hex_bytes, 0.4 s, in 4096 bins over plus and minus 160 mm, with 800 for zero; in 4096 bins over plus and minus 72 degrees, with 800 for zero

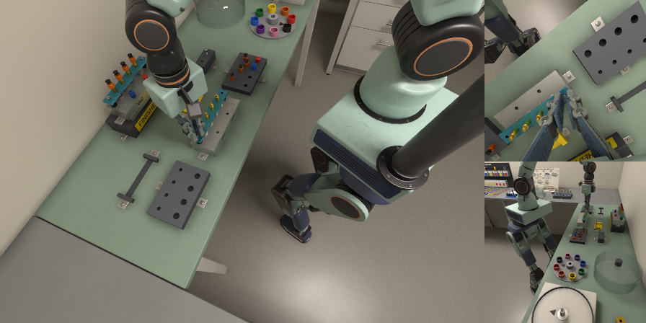R -141 487 322, -1 100 0, -69 -1 -72, 8. Camera 1430, -5 90 44, 100 5 0

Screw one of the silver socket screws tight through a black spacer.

8017FA8068037FAD57FFF
